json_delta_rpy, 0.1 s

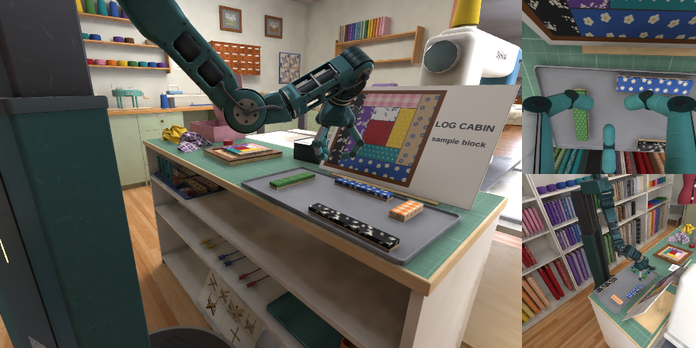R 401 -344 78, 0 1 -100, -83 -55 -1, 47, tips 0 -32 137, 28 16 137, -27 16 136. Base. Camera -315 -451 261, 87 39 -31, 41 -91 -1

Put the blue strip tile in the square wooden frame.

{"arm": {"position": {"x": -6.3, "y": -10.7, "z": -3.0}, "rotation": {"roll": 0.2, "pitch": 0.0, "yaw": -0.5}}}
